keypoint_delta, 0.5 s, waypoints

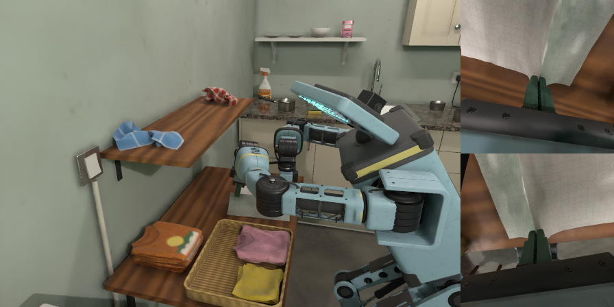R 212 630 1111, 0 100 -3, 19 3 98, 2. L 24 631 1148, -18 97 15, -21 11 -97, 2. Base. Camera 1491, 0 37 93, 100 1 0

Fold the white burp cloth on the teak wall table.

R510479544494497477496502486 L506481519502497525505490532 B500500500
